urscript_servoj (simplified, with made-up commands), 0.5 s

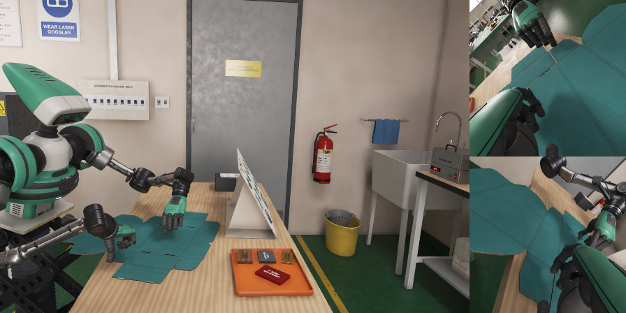R joints 29 39 -8 111 88 -92 -57, 443 -175 18, 0 18 -98, 2 98 18, 27, tips 16 18 106, 16 76 108, 6 44 74, -10 40 66, -22 39 60. L joints 61 25 -43 88 80 -82 -47, 534 31 13, -1 -5 -100, -1 100 -5, 27, tips 16 -18 106, 16 -76 107, 6 -44 75, -10 -40 66, -22 -39 59. Torso joints 170. Base. Camera 965 -1101 546, -17 97 -20, 98 18 3
right: servoj([0.5002, 0.6873, -0.1437, 1.9295, 1.5423, -1.6128, -0.9876])
right: rq_move(183)
right: set_thumb([0.016, 0.018, 0.106])
right: set_index([0.016, 0.076, 0.108])
right: set_middle([0.006, 0.044, 0.074])
right: set_ring([-0.010, 0.040, 0.066])
right: set_little([-0.022, 0.039, 0.060])
left: servoj([1.0649, 0.4449, -0.7531, 1.5315, 1.3890, -1.4374, -0.8152])
left: rq_move(183)
left: set_thumb([0.016, -0.018, 0.106])
left: set_index([0.016, -0.076, 0.107])
left: set_middle([0.006, -0.044, 0.075])
left: set_ring([-0.010, -0.040, 0.066])
left: set_little([-0.022, -0.039, 0.059])
set_torso([0.170])
set_base([0.000, 0.000, 0.0000])

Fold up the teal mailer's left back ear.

right: set_little([-0.021, 0.039, 0.060])
left: servoj([1.0482, 0.4448, -0.7584, 1.5250, 1.3812, -1.4216, -0.8301])
left: set_index([0.016, -0.076, 0.108])
left: set_little([-0.021, -0.039, 0.059])
